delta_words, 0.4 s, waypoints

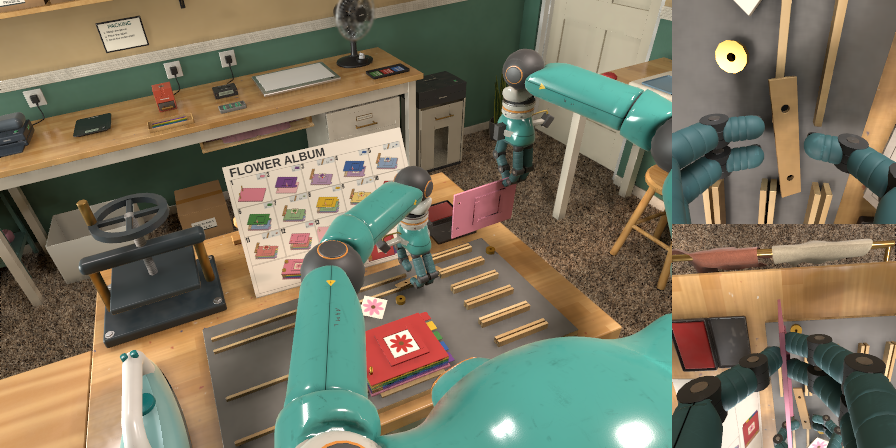R 318 561 893, 0 100 1, 34 1 -94, 0, tips 0 -8 145, 12 7 146, -12 7 146. L 97 722 778, 0 100 0, -39 0 92, 26, tips 0 22 129, 12 -21 130, -12 -21 130. Base. Camera 1638, -6 59 81, 100 10 0

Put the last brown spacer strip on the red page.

R right 0t500521487i500483491m500483491 L left 1 down 14 away 2 tipaway 0 open 1t500501501i500500500m500500500 B500500500
